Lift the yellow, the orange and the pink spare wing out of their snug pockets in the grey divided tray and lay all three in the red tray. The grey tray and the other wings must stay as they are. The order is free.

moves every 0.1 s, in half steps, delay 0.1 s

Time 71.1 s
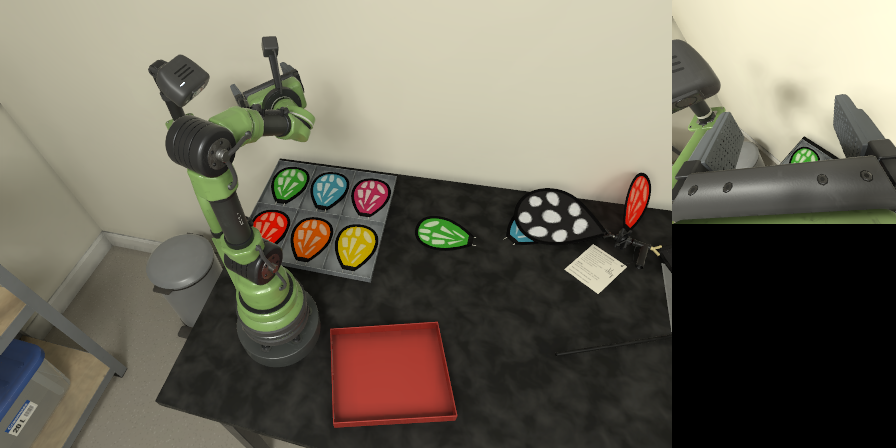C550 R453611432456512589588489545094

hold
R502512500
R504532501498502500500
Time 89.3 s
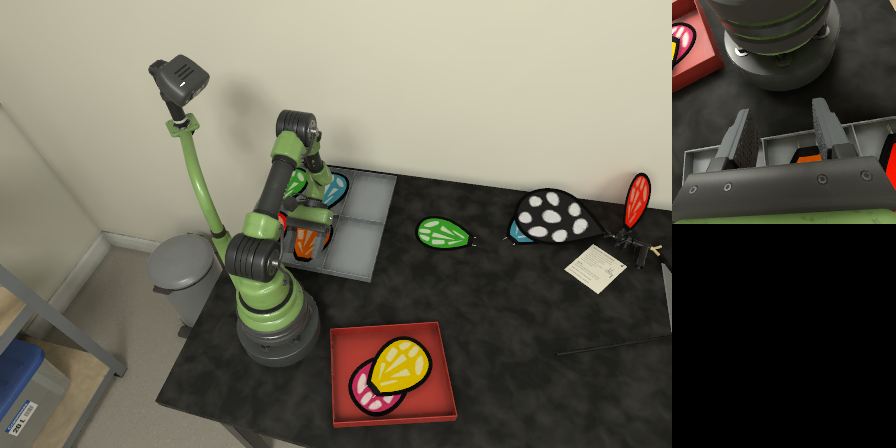C550 R463699391476556421404501529056

R484514514500496502500
hold
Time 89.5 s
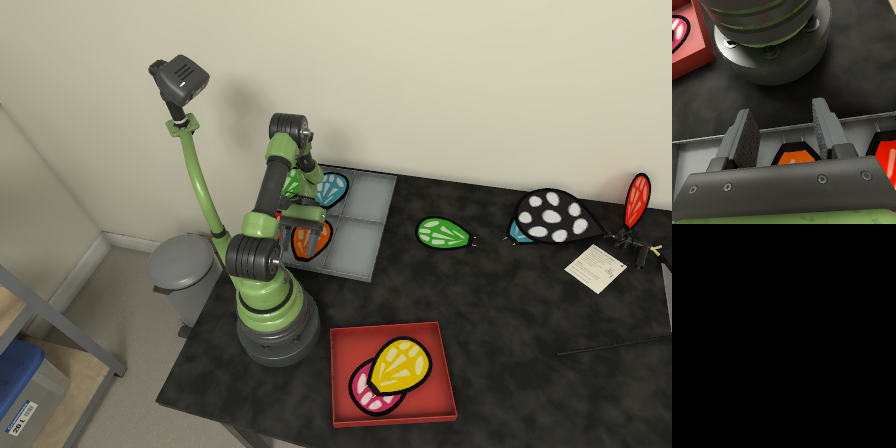C550 R460701394479556420404501526056

hold
R500500500
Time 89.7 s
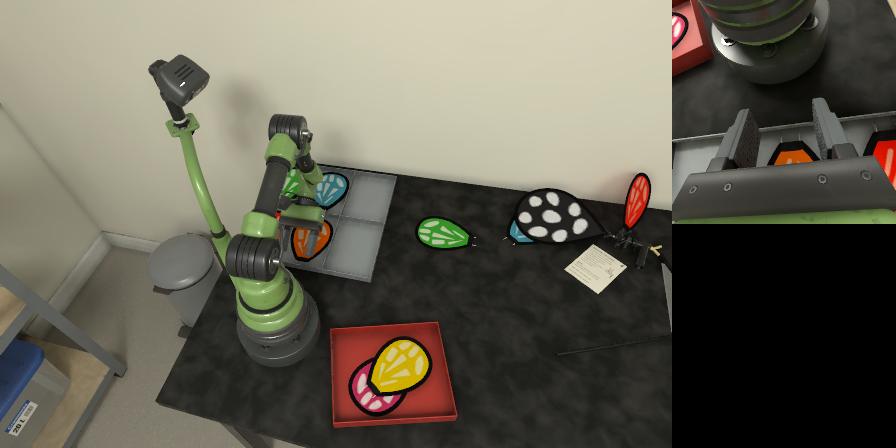C550 R460701394478555420403500526056

R500502500502500500490
R502518500
R502534500500502500480
R502546500
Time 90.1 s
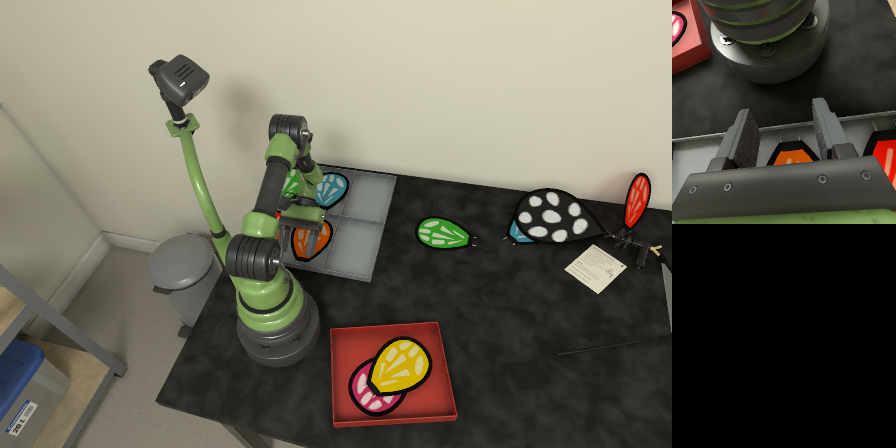C550 R460702394478556420403500526056

R500546500
R500538500
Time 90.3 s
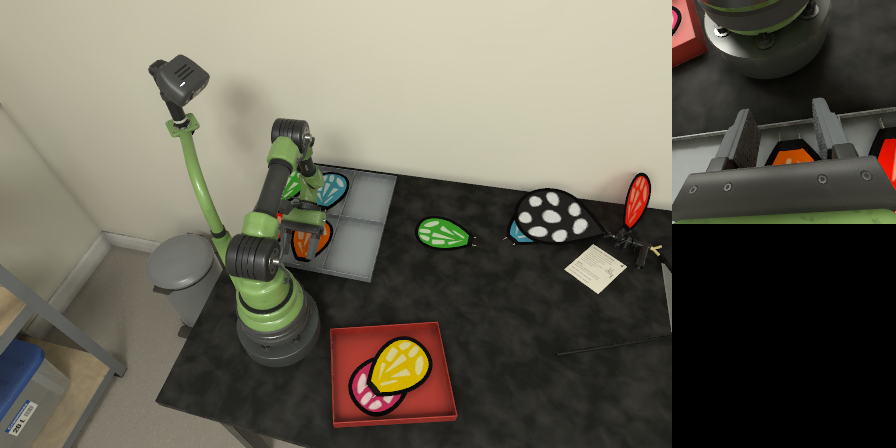C550 R460706394478555420404500527056

R500528500
R500518500
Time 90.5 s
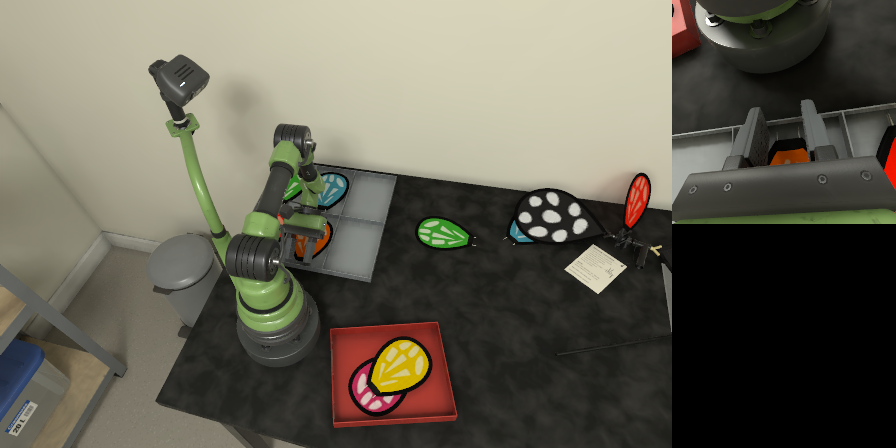C550 R460710394477555420404500527036

R500512500
hold
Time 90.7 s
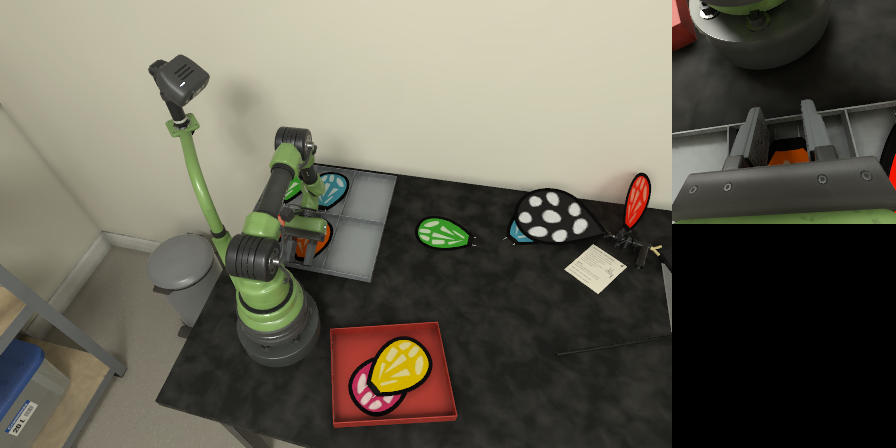C550 R460712394477555420404500527036

hold
R500502500502500500484
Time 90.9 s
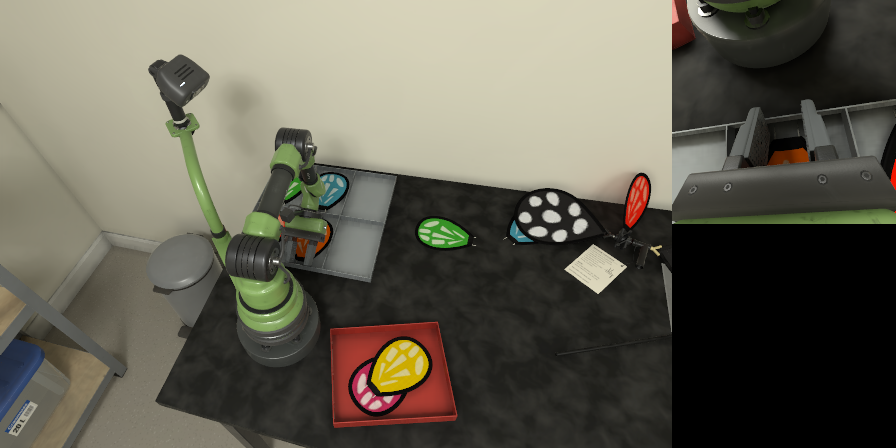C550 R460712394477555420404500527036

hold
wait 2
R500502498500498500500
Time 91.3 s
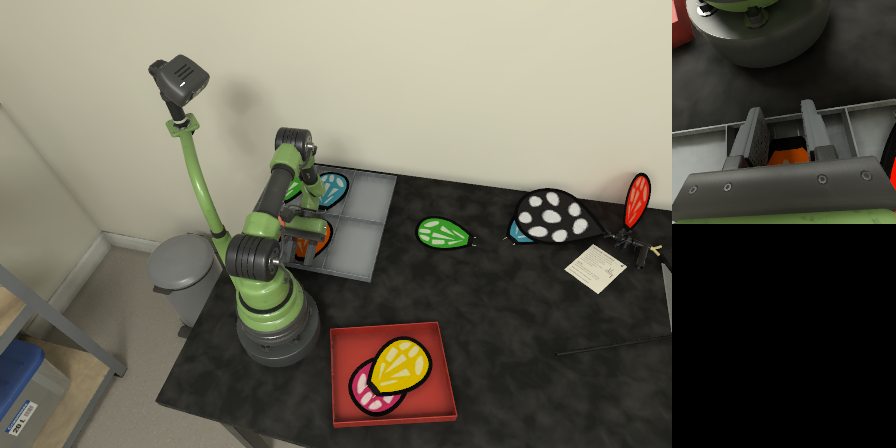C550 R460712394477556420404500527036

hold
hold
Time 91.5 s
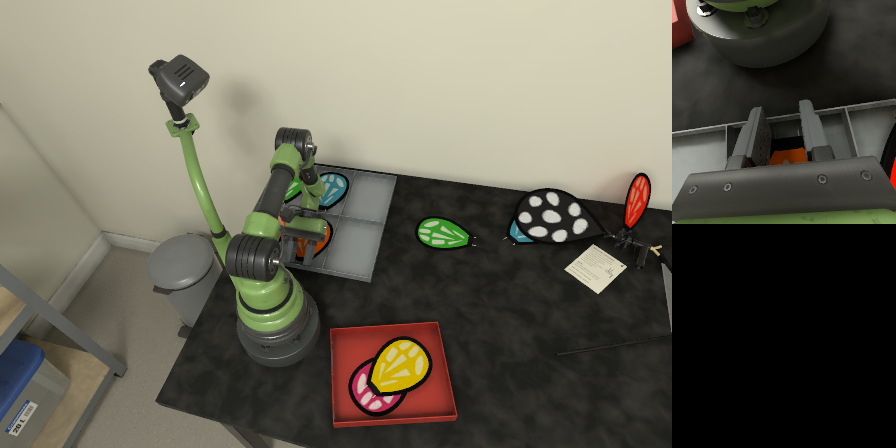C550 R460712394478556420404500527026

R500502500500500500500
R500492500500500500493
R500470500500500500504
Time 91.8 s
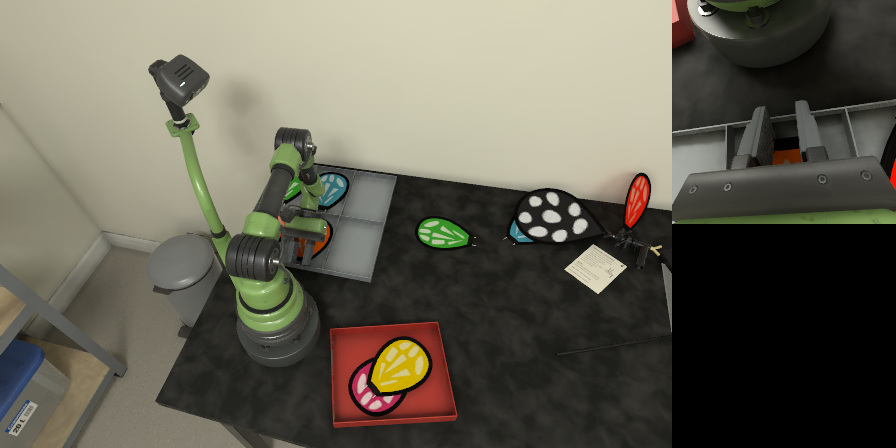C550 R460712394478556420404500526026

R500450498
R500438500
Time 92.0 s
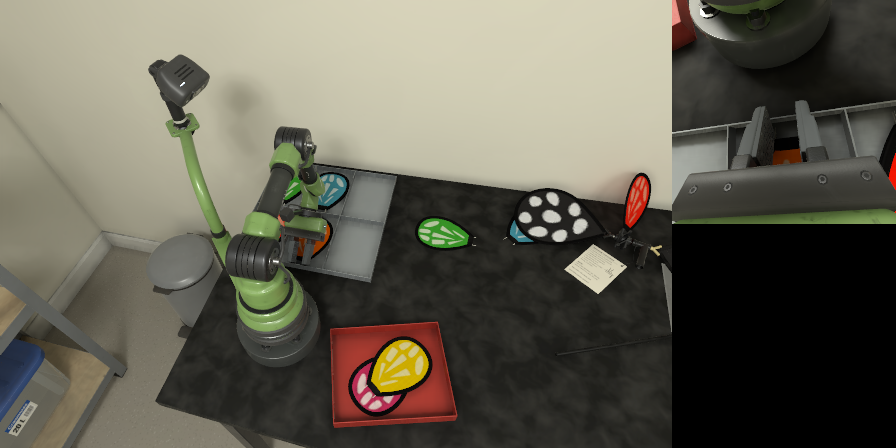C550 R460711394478556420404500526026

R500448500
R500470500
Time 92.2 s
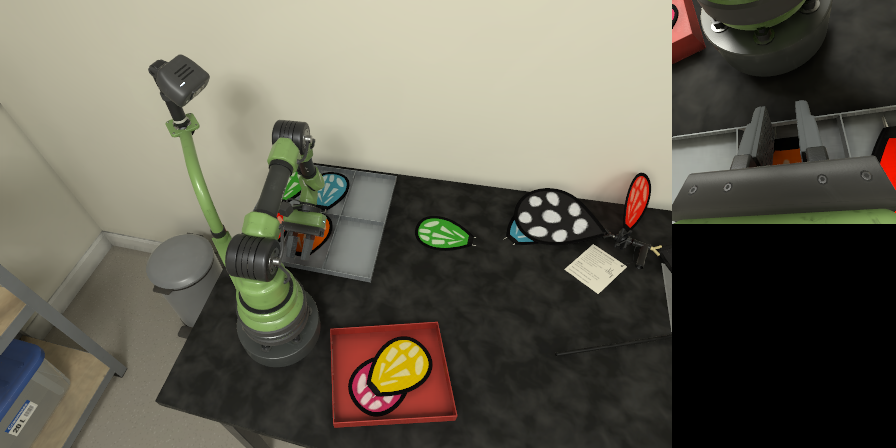C550 R460705394478556420404500527026

hold
hold
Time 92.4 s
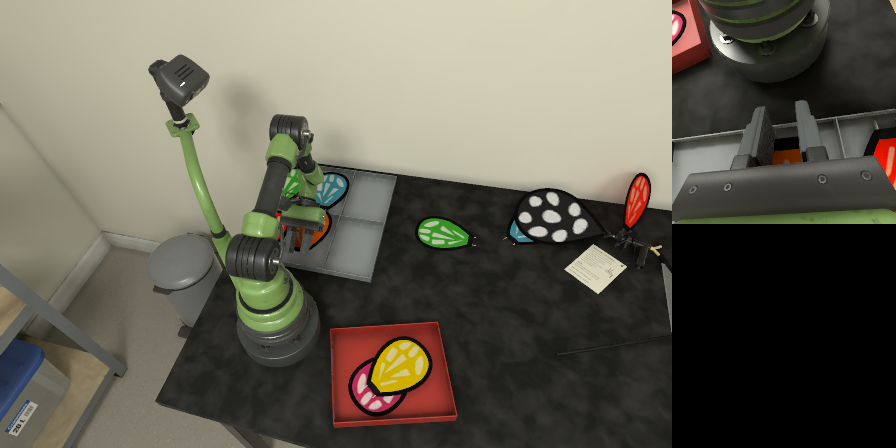C550 R460702394478556420404500527026

hold
R516488486500506500500
R535478470500512500500
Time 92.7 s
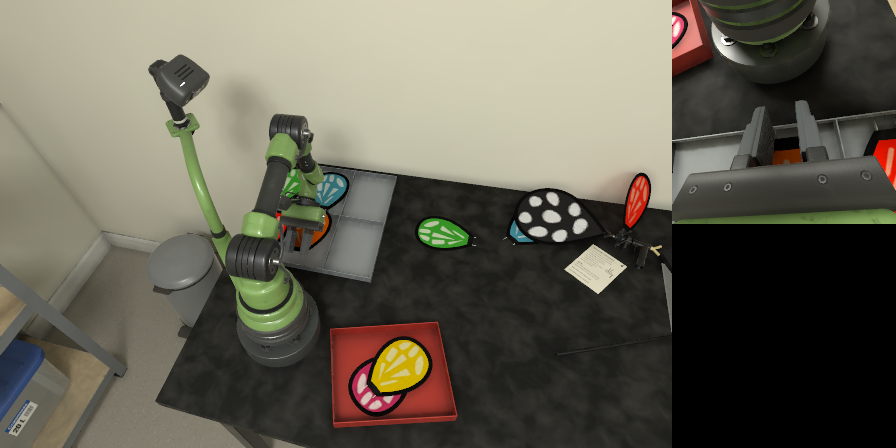C550 R460701394478556420404500526026

R559474445500518500500
R573478426498522500500
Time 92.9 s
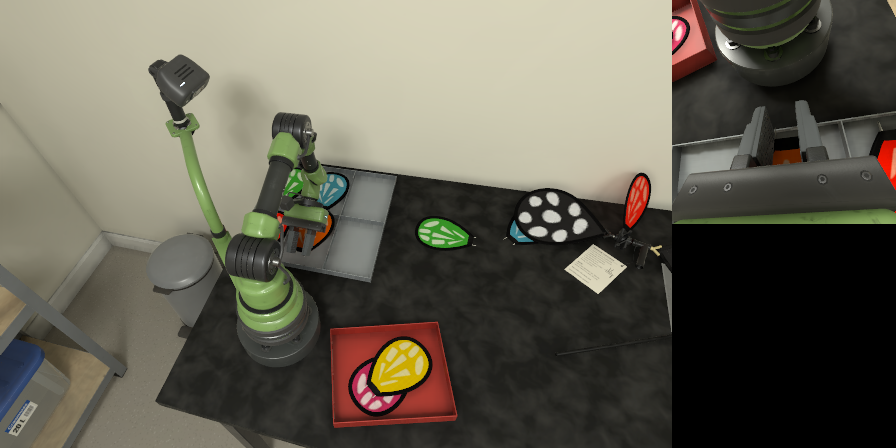C550 R462700392475556421404500530026

R581484411498526500500
R581488401498526500500
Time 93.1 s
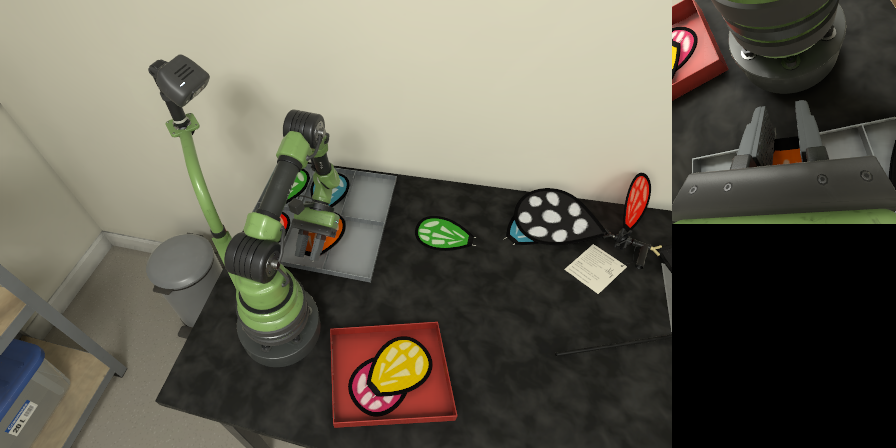C550 R469698386470556423407500536026

R578492396498526500500
R571496390498524500500
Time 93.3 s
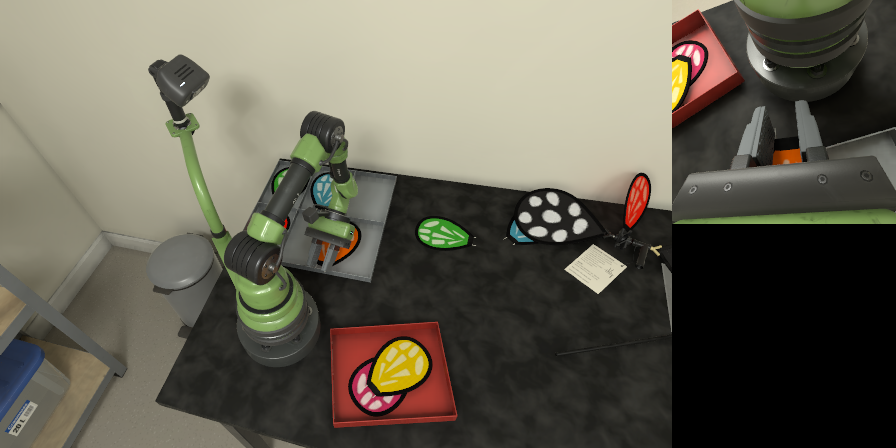C550 R476696378463556425410500544026

R566498387498524500500
R559498383498524500500
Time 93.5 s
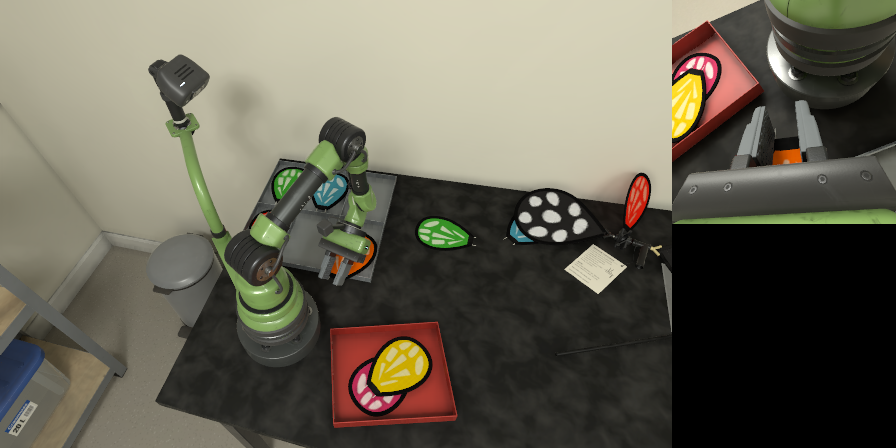C550 R482696368457555428414500551026

R553500381498524500500
R546502378498524500500
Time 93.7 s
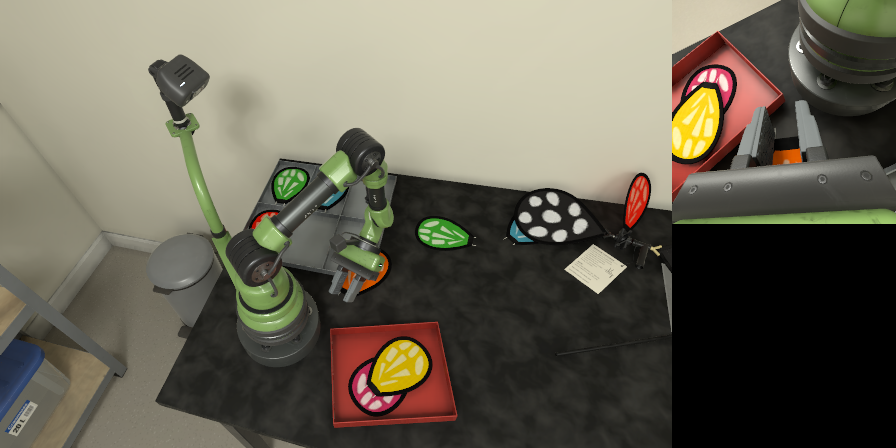C550 R488696358452555432418500558026

R538506376498524500500
R533510372498522500500
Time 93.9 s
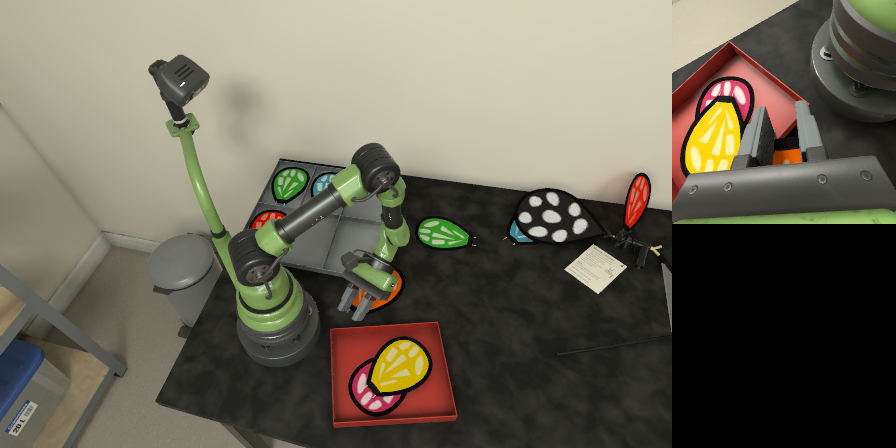C550 R492696348447555436423500564026

R525514370498522500500
R516522374498522500500
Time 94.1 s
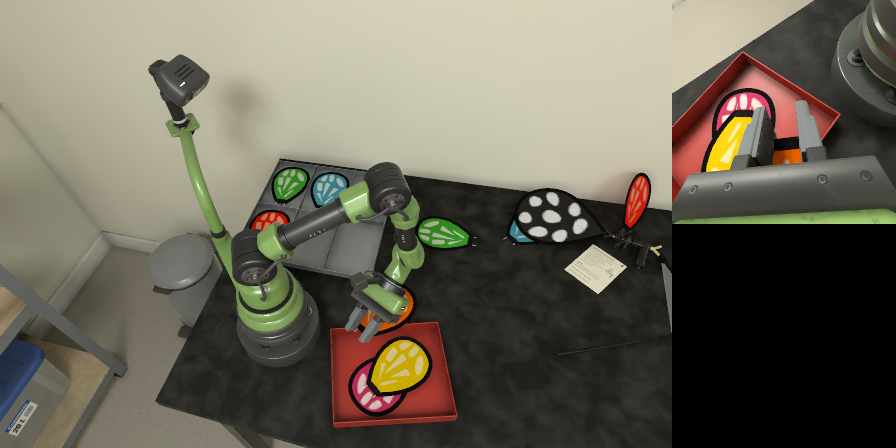C550 R495697336442555440428500570026

R507542399500520500500
R504560429500514500500
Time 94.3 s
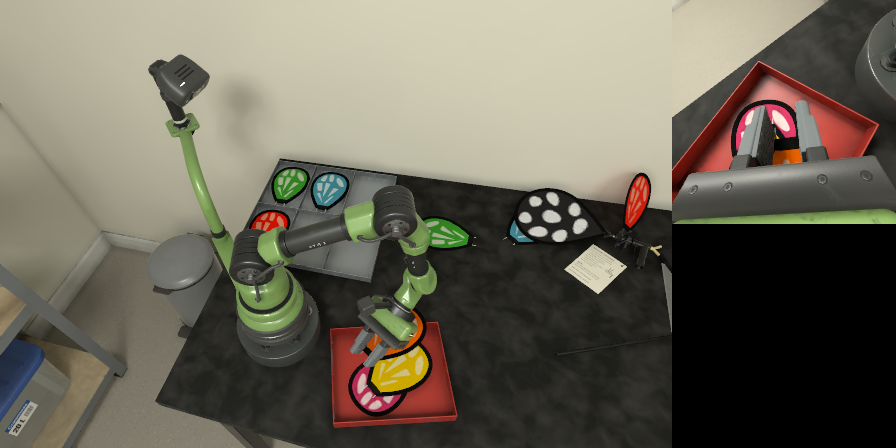C550 R496698325438555444433500575026

R502564461
R502554484
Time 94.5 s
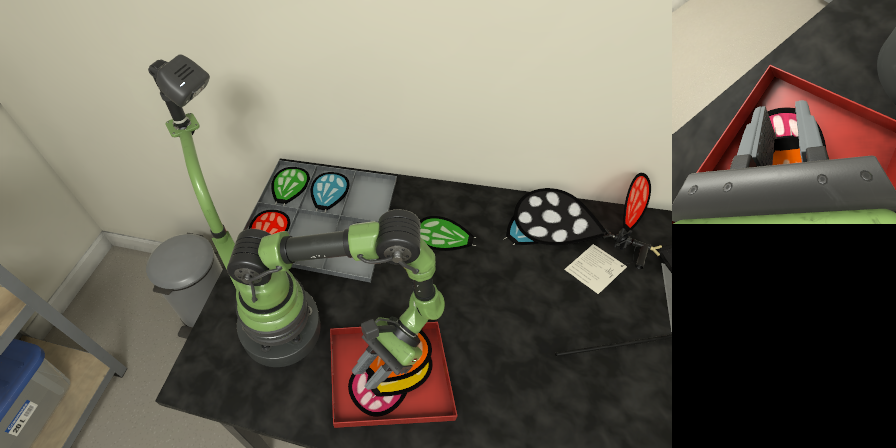C550 R497703318434555448438500578026

R501534496
hold
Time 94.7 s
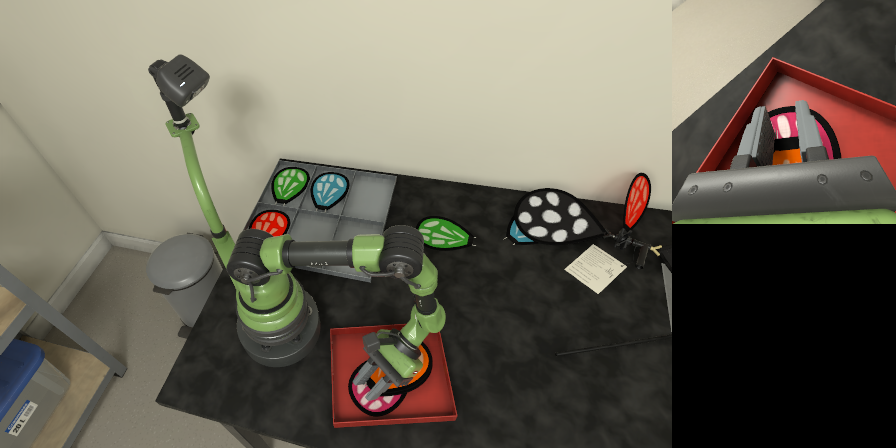C550 R497708316434555448438500579026

R500504500500500500500
hold
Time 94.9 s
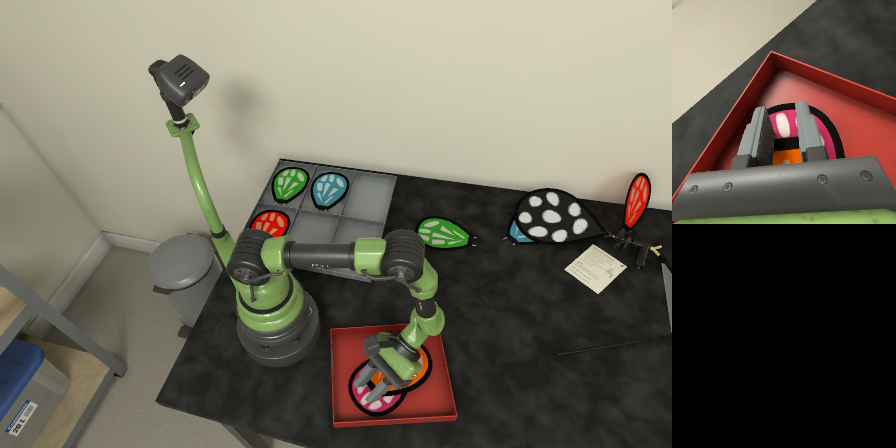C550 R497710316434555448438500579026

hold
R500500500500500500516
hold
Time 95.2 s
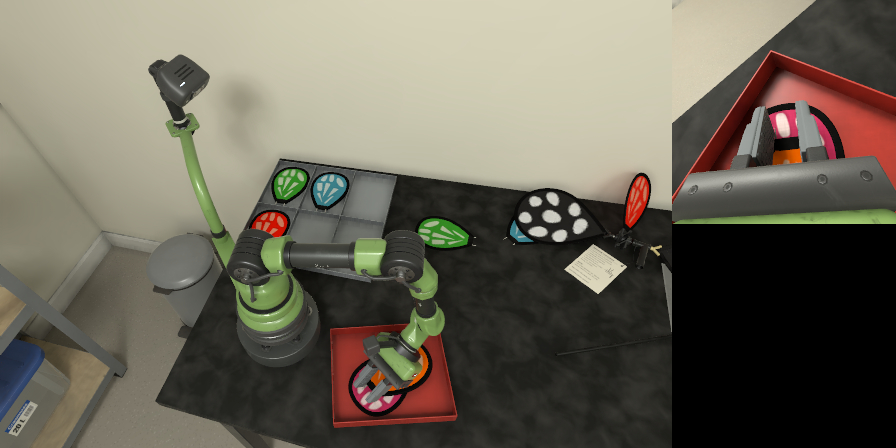C550 R497710316434555448438500579026

hold
hold
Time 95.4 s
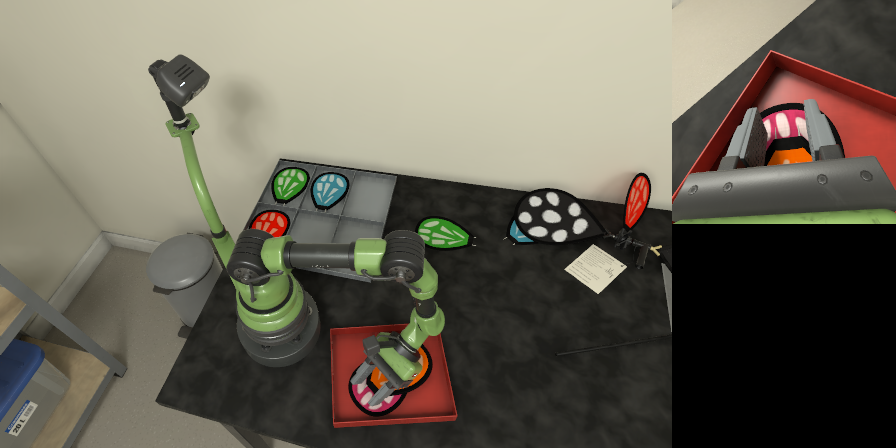C550 R497710316434555448438500579042

R500496500
R500480500
R502458500500500500540
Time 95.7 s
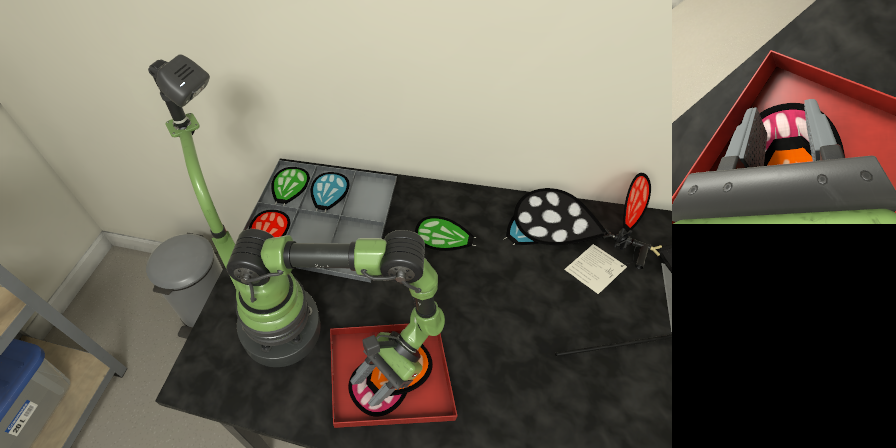C550 R497710316434555448438500579042

R510430509500500500540
R524412519500500500540
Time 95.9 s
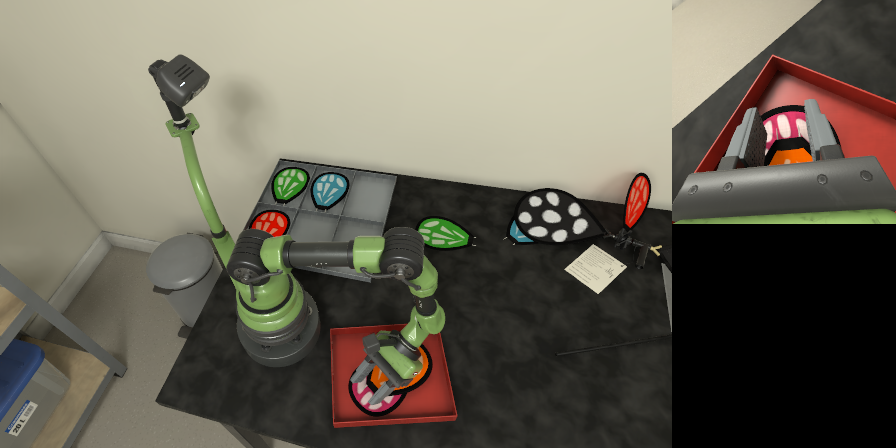C550 R497707316434555448438500579050

R548412539500500502523
R567422554
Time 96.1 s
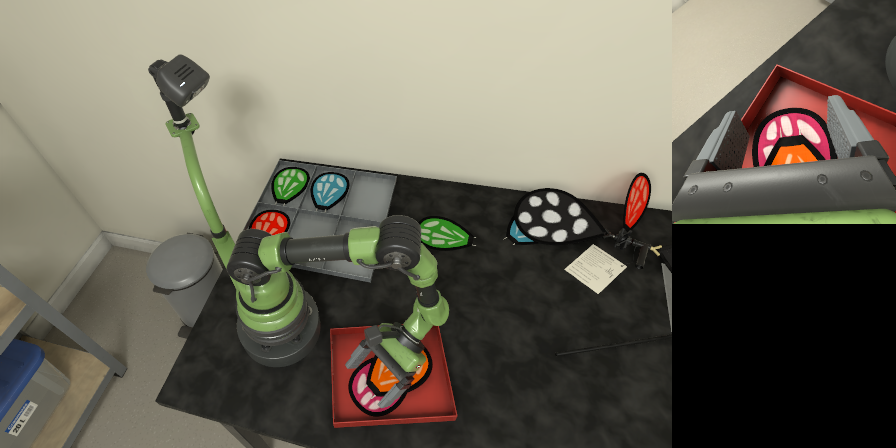C550 R499700317435555448438500578090

R582436566
R585448569
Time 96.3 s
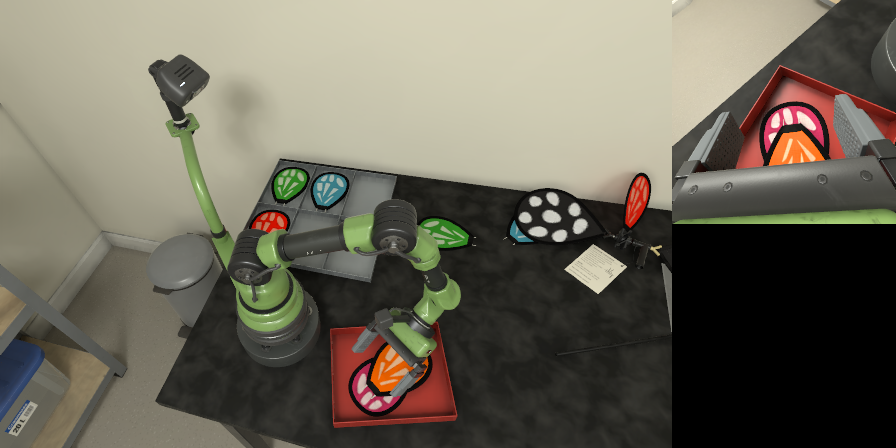C550 R504692321434555448438500578094

R579462564
R565472554
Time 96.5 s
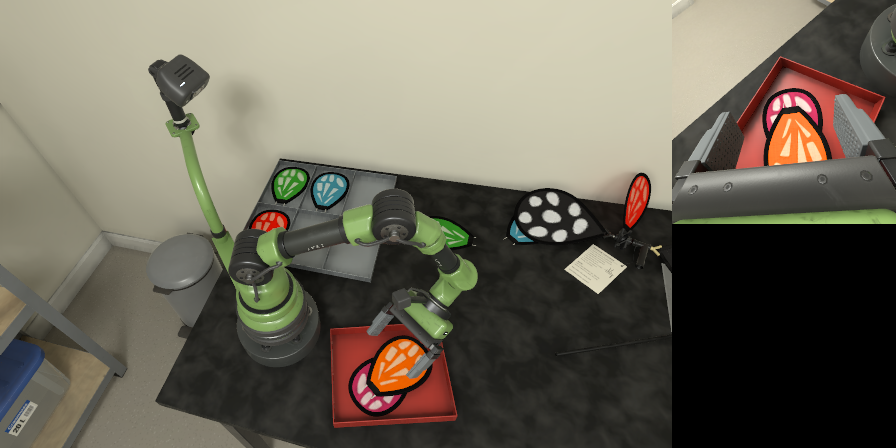C550 R512687327434554448438500578094

R548482539
R534488527
